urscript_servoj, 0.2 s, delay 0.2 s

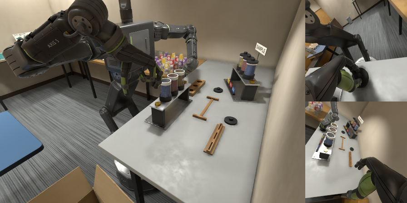R joints 118 81 -96 97 123 -85 -42, 401 -370 365, -1 -1 -100, 46 89 -1, 77, tips 15 1 124, 24 92 125, 6 93 126, -10 40 66, -21 39 59. L joints 75 71 -118 123 101 -64 -109, 186 267 26, 0 0 -100, 87 50 0, 14, tips 16 -32 124, 23 -61 125, 6 -61 124, -10 -40 62, -21 -40 55. Torso joints 464. Base. Camera 683 -686 573, -52 68 -53, 81 58 -6
servoj([2.0654, 1.4168, -1.6724, 1.6983, 2.1409, -1.4753, -0.7297]) # right
rq_move(52) # right
set_thumb([0.015, 0.001, 0.124]) # right
set_index([0.024, 0.092, 0.125]) # right
set_middle([0.006, 0.093, 0.126]) # right
set_ring([-0.010, 0.040, 0.066]) # right
set_little([-0.021, 0.039, 0.059]) # right
servoj([1.3105, 1.2438, -2.0654, 2.1485, 1.7607, -1.1241, -1.8976]) # left
rq_move(218) # left
set_thumb([0.016, -0.032, 0.124]) # left
set_index([0.023, -0.061, 0.125]) # left
set_middle([0.006, -0.061, 0.124]) # left
set_ring([-0.010, -0.040, 0.062]) # left
set_little([-0.021, -0.040, 0.055]) # left
set_torso([0.464])
set_base([0.000, 0.000, 0.0000])

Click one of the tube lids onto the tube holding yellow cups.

set_index([0.024, 0.093, 0.125]) # right
set_middle([0.006, 0.093, 0.125]) # right
servoj([1.3431, 1.2742, -2.0437, 2.1894, 1.7775, -1.1678, -1.8778]) # left
rq_move(255) # left
set_thumb([0.019, -0.064, 0.109]) # left
set_index([0.021, -0.045, 0.119]) # left
set_middle([0.005, -0.046, 0.117]) # left
set_ring([-0.010, -0.040, 0.059]) # left
set_little([-0.021, -0.040, 0.053]) # left
